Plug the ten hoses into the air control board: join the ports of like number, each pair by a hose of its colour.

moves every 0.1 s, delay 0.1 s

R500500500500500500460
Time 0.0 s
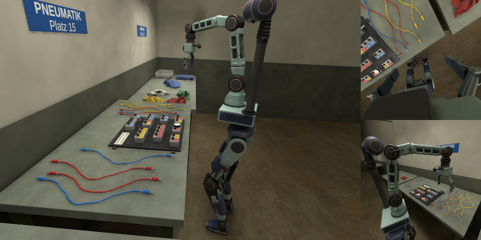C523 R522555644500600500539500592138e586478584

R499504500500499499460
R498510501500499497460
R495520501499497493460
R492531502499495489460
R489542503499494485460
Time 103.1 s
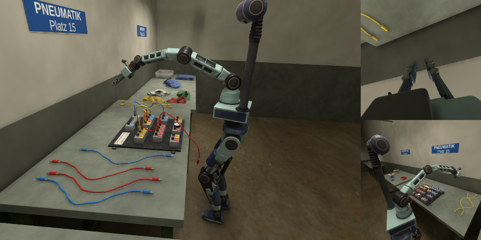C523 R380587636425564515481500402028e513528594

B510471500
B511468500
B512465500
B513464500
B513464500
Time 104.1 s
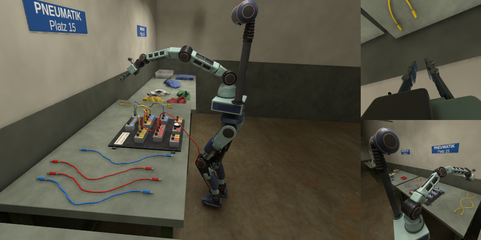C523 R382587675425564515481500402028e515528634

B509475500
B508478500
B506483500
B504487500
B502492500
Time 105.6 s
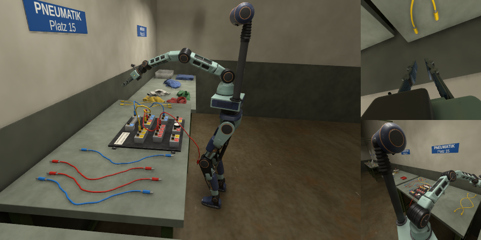C523 R383608689425564515481500402028e513537649

R500547501
R501535500
R501524500
R500514500
R500507500
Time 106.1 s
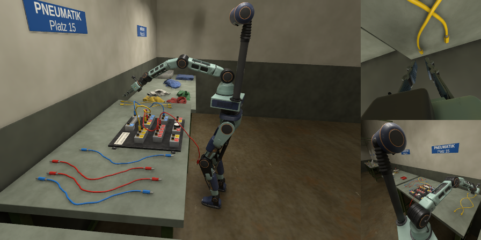C523 R383628690425564514482500402028e511545654

R500503500
hold
hold
hold
R496501499
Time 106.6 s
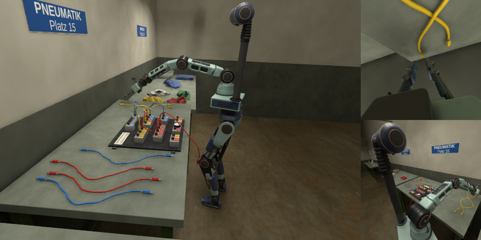C523 R383630690425564514482500402028e510546655

R492504499499499499500
R488509498499497497500
R487512498500497497500
R492513497
R497512498500499500500
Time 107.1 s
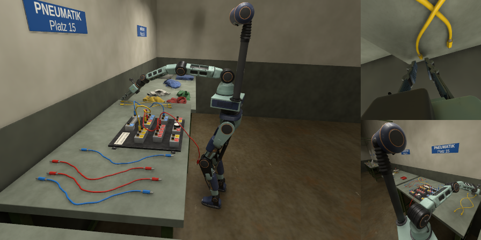C523 R378634689427567511485500401028e508558654

R499509500
R500507501
hold
hold
hold
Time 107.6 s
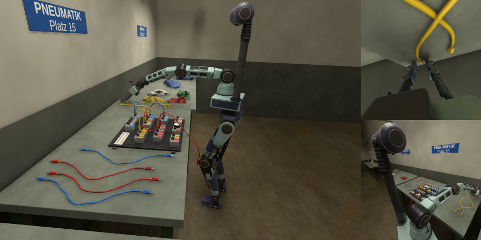C523 R378638689426567511486500401028e508563655

hold
hold
hold
hold
R500500501500500500472
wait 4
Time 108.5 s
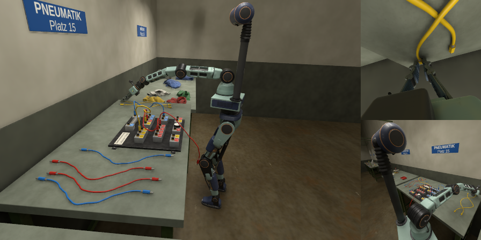C523 R378638690426567511486500401013e508563655

hold
hold
hold
hold
hold
R500493500
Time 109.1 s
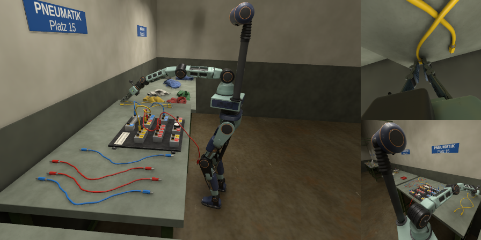C523 R378638690426567511486500401012e508563655

R500485499502499499500
R505476494505497498500
R511471489508496497500
R520467480511494496500
R529469472514491494500
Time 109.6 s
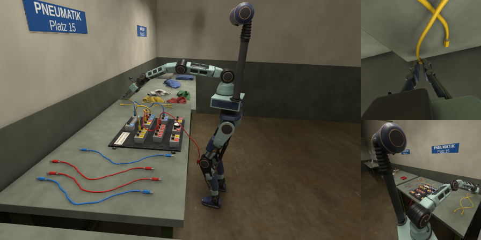C523 R381627686428568513491509401012e510546648

R537474465515490493500
R541478462516490492500
R542480461516490492500
R542480460516489492500
R542480460516489491500
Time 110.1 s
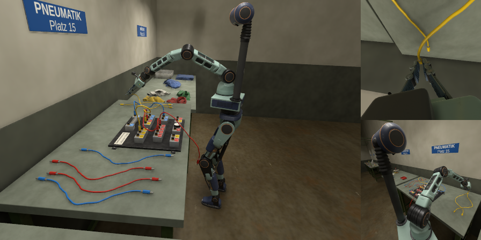C523 R401613665433572519512536408012e523519625

R542480460516489491500
R541480461516490491500
R542480460515489491500
R541479460515489491500
R541479460515489490500
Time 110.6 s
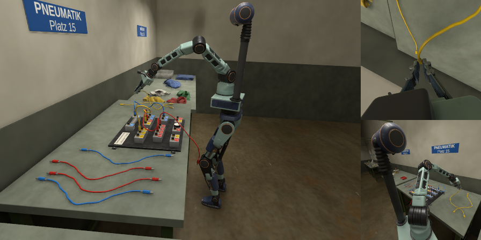C523 R421604645439575526536555424012e538510604

R541479459515489490500
R541480460515489490500
R542482459515489490500
R542485458514488490500
R542491459514488489500
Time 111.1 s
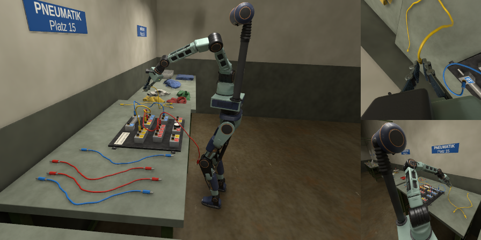C523 R446592620448578534563563454012e566506583

R542494459514489489500
R543497457513489489500
R544499456513488489500
R544500457513488488500e527500494
R543500457513489488500e517491505
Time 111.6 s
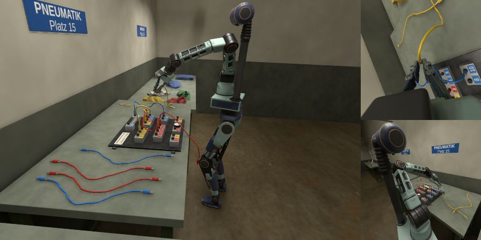C523 R469590597455579542582555485012e584506576

R544500455512488487500e507485513
R543499456512488487500e502488512
R544497456511488487500e499492508
R543497457511488487500e499498502
R538502462511489487500e499507493
